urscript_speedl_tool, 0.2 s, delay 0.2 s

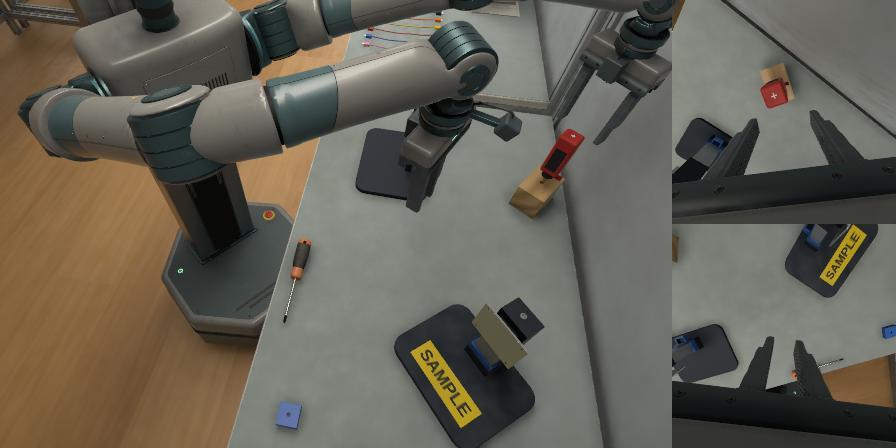R 148 554 438, 0 100 0, -61 0 -79, 31. L 497 565 630, -1 100 0, 56 1 -83, 77. Base. Camera 850, 1 83 56, 100 -1 0

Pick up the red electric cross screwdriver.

speedl(in_tool([0.000, 0.000, 0.000, 0.00, 0.00, 0.00]), a=5) # right
rq_move(194) # right
speedl(in_tool([0.024, -0.005, 0.044, 0.01, -0.02, -0.16]), a=5) # left
rq_move(101) # left
set_base([0.000, 0.000, 0.00])
